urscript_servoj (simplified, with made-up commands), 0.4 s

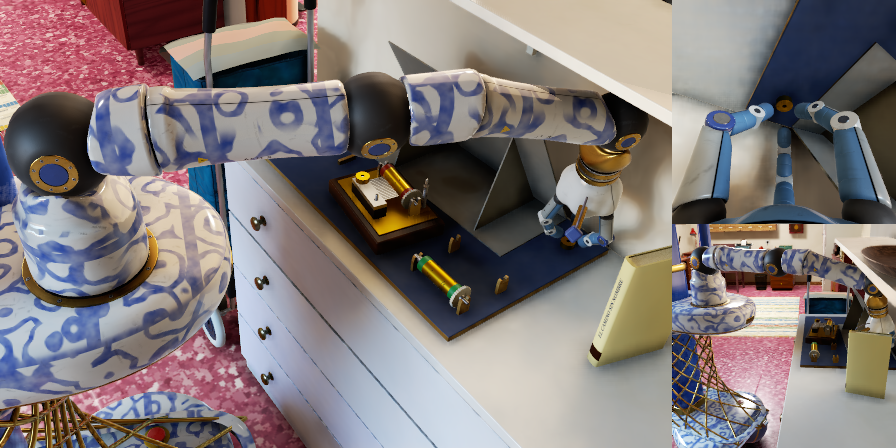R joints 7 83 22 24 -8 67 -113, 754 36 49, 14 25 -96, -36 91 18, 29, tips 0 -22 146, 19 12 146, -19 11 147. Torso joints 443. Base. Camera 175 -707 801, 20 73 -66, 97 -24 3
servoj([0.1182, 1.4411, 0.3915, 0.4189, -0.1369, 1.1737, -1.9730])
rq_move(203)
set_thumb([0.000, -0.022, 0.146])
set_index([0.019, 0.012, 0.146])
set_middle([-0.019, 0.011, 0.147])
set_torso([0.443])
set_base([0.000, 0.000, 0.0000])

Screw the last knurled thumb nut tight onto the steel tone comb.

servoj([0.1159, 1.4435, 0.3909, 0.4158, -0.1374, 1.1672, -1.9715])
set_index([0.019, 0.011, 0.146])
set_base([0.000, 0.000, 0.0001])
